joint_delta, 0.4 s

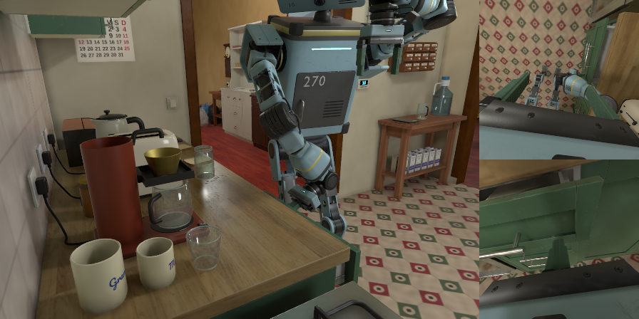R joints 70 11 -133 81 -128 106 -2, 303 -274 697, 15 -87 -47, -98 -19 4, 0. L joints 126 4 -91 82 -69 94 -102, 430 -46 1178, 0 0 -100, 0 -100 0, 110. Torso joints 491. Camera 1194 -714 1215, -91 29 -30, 31 95 -3

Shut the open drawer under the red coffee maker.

R520555476524476464492500 L500498500498500500500500
